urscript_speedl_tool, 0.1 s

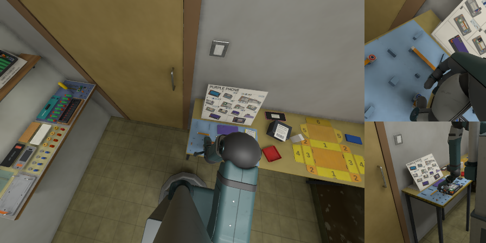R 167 890 209, 2 100 0, 18 0 98, 9, tips 18 30 107, 18 64 108, 7 43 74. Base. Head 100 66. Camera 908, 0 91 41, 100 0 0

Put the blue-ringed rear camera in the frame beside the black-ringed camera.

speedl(in_tool([0.000, -0.007, 0.019, 0.00, 0.00, 0.00]), a=5)
rq_move(231)
set_thumb([0.000, 0.000, 0.000])
set_index([0.000, 0.000, 0.000])
set_middle([0.000, 0.000, 0.000])
set_base([0.000, 0.000, 0.00])
set_head([0.00, 0.00])
